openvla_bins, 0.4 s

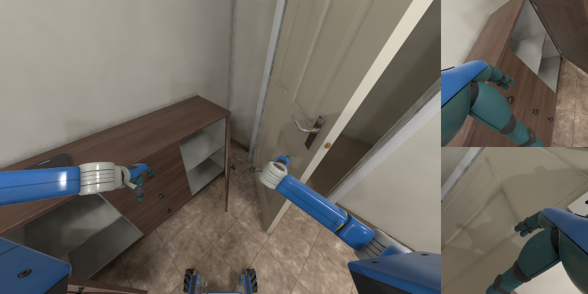R 279 111 698, 27 52 81, 57 -76 30, 96, tips 15 -12 123, 21 106 124, 4 107 125. L -286 148 569, 0 73 68, 0 68 -73, 96, tips 15 12 123, 21 -106 124, 4 -106 125. Base. Head 0 43. Camera 1369, 0 -73 -68

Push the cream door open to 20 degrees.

132 118 160 153 172 152 255 128 128 128 128 128 128 128 128 128 128 128 128 128 128 128 255 128 128 128 128 128 128 128 128 128 128 128 128 128 128
